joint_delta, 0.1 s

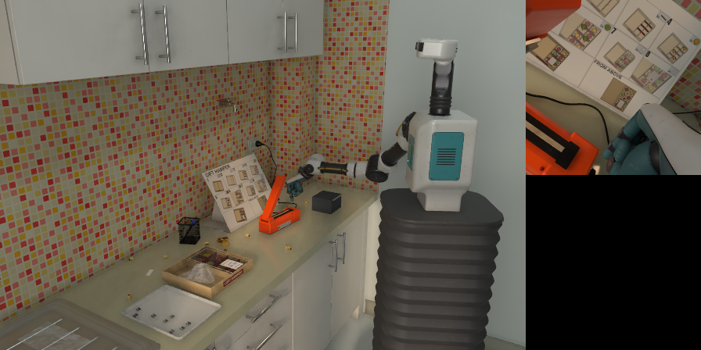R joints 19 43 64 37 -52 15, 493 -599 95, 6 10 -99, 87 -49 0, 0, tips 21 44 81, 17 47 124, 6 44 75, -10 40 67, -22 39 60. Torso joints 438. Base. Camera 374 1496 860, 12 -95 -29, -99 -12 -2

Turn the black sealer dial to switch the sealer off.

R542469427443525518500t500500501i500500500m500500500r500500500l500500500 B500500500
